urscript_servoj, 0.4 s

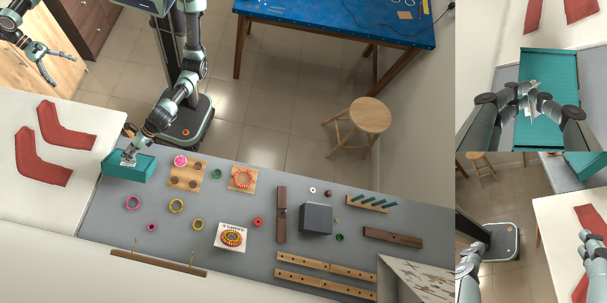R joints -5 53 113 93 -84 19, 393 -262 182, 1 67 -74, 100 -1 0, 126, tips 0 -75 146, 12 74 147, -12 74 146. L joints 15 8 92 38 -69 -1, 631 172 137, 58 -47 -66, -79 -16 -59, 0, tips 0 5 145, 12 -7 146, -12 -6 147. Torso joints 825. Base. Camera 858 657 1131, -37 -11 -92, -36 93 3
servoj([-0.0942, 0.9233, 1.9654, 1.6237, -1.4636, 0.3403]) # right
rq_move(0) # right
set_thumb([0.000, -0.075, 0.146]) # right
set_index([0.012, 0.074, 0.147]) # right
set_middle([-0.012, 0.074, 0.146]) # right
servoj([0.2658, 0.1364, 1.6135, 0.6672, -1.2029, -0.0224]) # left
rq_move(255) # left
set_thumb([0.000, 0.005, 0.145]) # left
set_index([0.012, -0.007, 0.146]) # left
set_middle([-0.012, -0.006, 0.147]) # left
set_torso([0.825])
set_base([0.000, 0.000, 0.0000])

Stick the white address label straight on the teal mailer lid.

servoj([-0.0955, 0.9249, 1.9664, 1.6247, -1.4619, 0.3404]) # right
set_middle([-0.012, 0.075, 0.146]) # right
servoj([0.2254, 0.1422, 1.6760, 0.6578, -1.2228, -0.0021]) # left
set_thumb([0.000, -0.002, 0.142]) # left
set_index([0.012, -0.001, 0.143]) # left
set_middle([-0.012, 0.000, 0.145]) # left
set_base([0.000, 0.000, -0.0001])
